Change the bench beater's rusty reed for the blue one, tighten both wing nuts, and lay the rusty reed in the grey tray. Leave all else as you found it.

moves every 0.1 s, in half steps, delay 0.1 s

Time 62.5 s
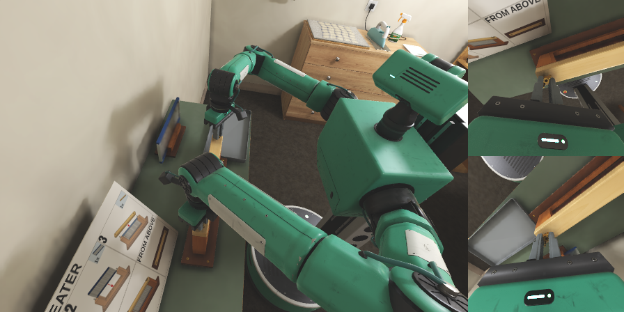C547 R502649407500600500446500416012e534614493 L495650322501600500554499584012e557570258

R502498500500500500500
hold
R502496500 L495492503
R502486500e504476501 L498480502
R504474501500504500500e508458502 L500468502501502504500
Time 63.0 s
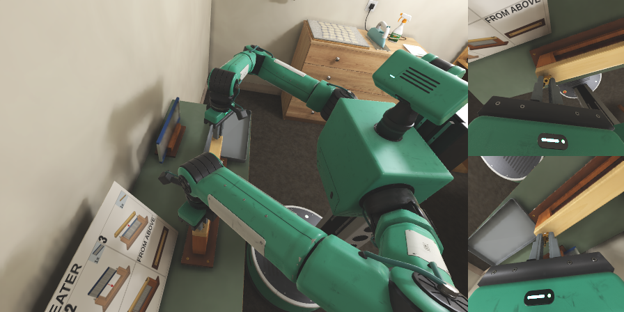C547 R502649407500600500446500416012e534614493 L495650322502600500554499584012e557570258

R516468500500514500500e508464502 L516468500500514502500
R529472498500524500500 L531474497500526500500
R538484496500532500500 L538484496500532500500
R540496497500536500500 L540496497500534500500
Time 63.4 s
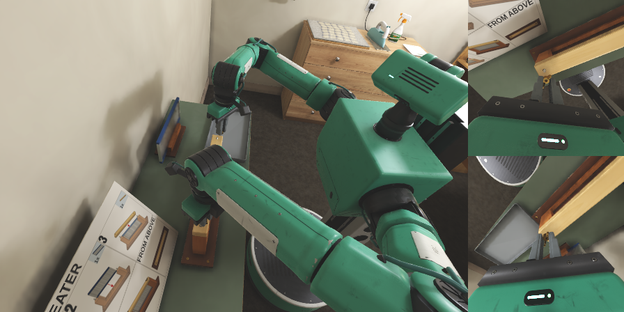C547 R506643407500600500436500423012e536606494 L498644322500600500565500576013e561569256

R540502497500536500500 L538502496500536500500
R540504497500536500500 L538504496500536500500
R540504497500536500500 L540504495498536500500
R540504497498536500500 L542504495498536500500e509516479
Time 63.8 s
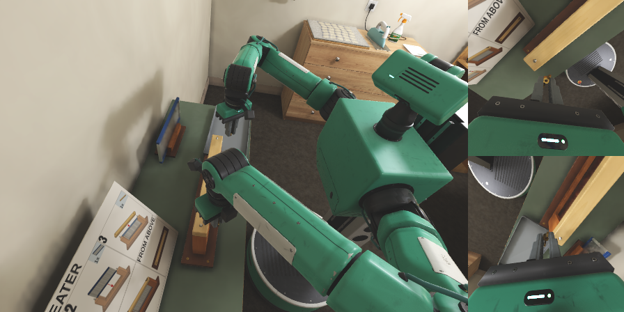C547 R515644406499600501417500444012e537605495 L506645321499600500583500556012e565570252

R540508497498536500500 L542508497500536498500
R540514497500534498500 L540516497500534498500
R540526497500534498500e503500505 L538526496500534500500
R538540496500534500500e503504507 L537540498500534500500
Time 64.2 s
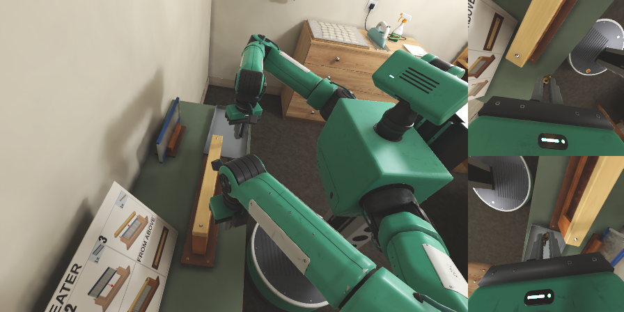C547 R523646406500600500405500467012e539604497 L515647320500600500595500532012e568573247

R531562499500528500500 L531562497500528500500
R525584499500522500500 L523584499500520500500e479536491
R513596499500512500500 L510596500500512500500e470540497
R504600499e491564502 L502600500500504500500e464538504
